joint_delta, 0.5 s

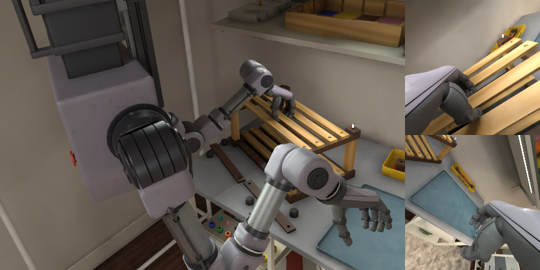R joints 7 9 139 -3 -105 -18, 420 -342 275, 7 -36 -93, 98 18 0, 52, tips 15 13 125, 24 80 126, 5 80 126, -14 80 122, -35 81 110. L joints 30 -1 91 2 -84 2, 625 250 206, 0 -7 -100, -100 0 0, 33, tips 15 -21 124, 23 -70 126, 5 -69 124, -13 -70 121, -32 -67 110. Torso joints 689. Base. Camera -58 -761 924, 28 79 -54, 91 -40 -11

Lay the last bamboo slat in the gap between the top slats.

R500500500500500500501t500500500i500500500m500500500r500500500l500500500 L515500513500471501505t500500500i500499500m500491502r500499500l500500500 B500500500
